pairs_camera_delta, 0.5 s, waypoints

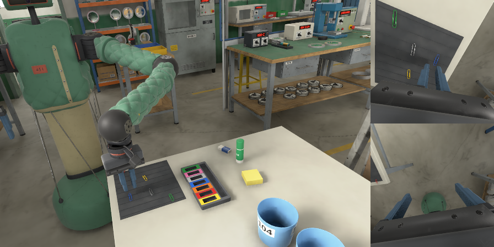R -550 46 683, 8 88 46, -90 26 -34, 110. L -172 189 763, 8 88 46, -89 27 -37, 17. Camera 539, -8 -88 -46

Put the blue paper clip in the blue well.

R: position x=+0 y=+0 z=+0 rotation rx=-0.1 ry=+0.0 rz=+0.0 | L: position x=-5 y=+12 z=+6 rotation rx=+0.4 ry=+5.9 rz=+3.7
